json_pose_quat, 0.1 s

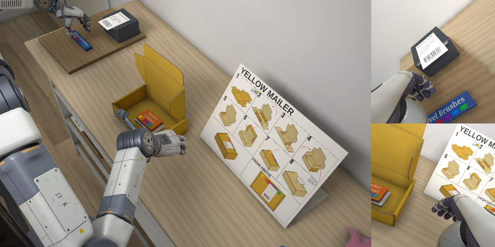R 411 -229 987, 1 24 -97, 100 -4 0, 86, tips 15 -4 125, 21 97 126, 4 97 125, -12 98 121, -27 95 107. L 504 522 933, 1 0 -100, -100 -4 -1, 60, tips 15 -10 124, 21 -85 126, 4 -84 125, -12 -84 122, -27 -83 111. Base. Camera 72 -798 1907, 38 51 -77, 80 -60 0
{"right": {"position": [0.411, -0.229, 0.987], "rotation": [0.085, -0.715, -0.689, -0.087], "gripper": 0.086, "thumb": [0.015, -0.004, 0.125], "index": [0.021, 0.097, 0.126], "middle": [0.004, 0.097, 0.125], "ring": [-0.012, 0.098, 0.121], "little": [-0.027, 0.095, 0.107]}, "left": {"position": [0.504, 0.522, 0.933], "rotation": [0.000, -0.722, 0.692, -0.004], "gripper": 0.060, "thumb": [0.015, -0.010, 0.124], "index": [0.021, -0.085, 0.126], "middle": [0.004, -0.084, 0.125], "ring": [-0.012, -0.084, 0.122], "little": [-0.027, -0.083, 0.111]}, "base": [0.000, 0.000, 0.000]}

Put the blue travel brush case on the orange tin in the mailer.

{"right": {"thumb": [0.015, -0.004, 0.124], "middle": [0.004, 0.098, 0.125], "ring": [-0.012, 0.098, 0.122], "little": [-0.027, 0.098, 0.105]}, "left": {"position": [0.504, 0.530, 0.910], "gripper": 0.051, "thumb": [0.015, -0.014, 0.124], "index": [0.021, -0.081, 0.126], "middle": [0.004, -0.079, 0.125], "ring": [-0.012, -0.079, 0.122], "little": [-0.027, -0.086, 0.110]}}
